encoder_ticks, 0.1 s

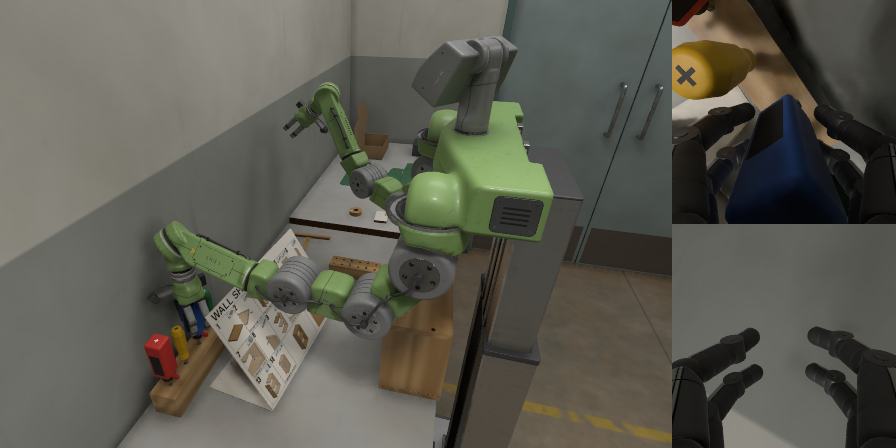R joints 35 35 49 59 35 -108 -82, 641 -591 456, 67 -47 -58, 30 88 -36, 40, tips 19 -28 146, 18 28 147, -18 28 147, -18 -28 147. L joints -4 33 47 24 48 -131 -163, 651 154 152, 1 0 -100, 82 -58 0, 50, tips 19 33 147, 18 -33 146, -18 -33 146, -18 32 146. Torso joints 671. Base. Camera 68 803 916, 24 -82 -51, -96 -28 -1
2448,2446,2610,2724,2441,822,1115,40,19,-28,146,18,28,147,-18,28,147,-18,-28,147,2000,2427,2581,2327,2593,554,192,50,19,33,147,18,-33,146,-18,-33,146,-18,32,146,671,0,0,2048

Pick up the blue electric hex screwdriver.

2447,2446,2609,2723,2441,822,1115,40,19,-29,146,18,28,147,-18,29,147,-18,-28,147,2000,2432,2576,2322,2593,554,193,31,19,21,146,18,-22,146,-18,-22,146,-18,21,146,671,0,0,2048
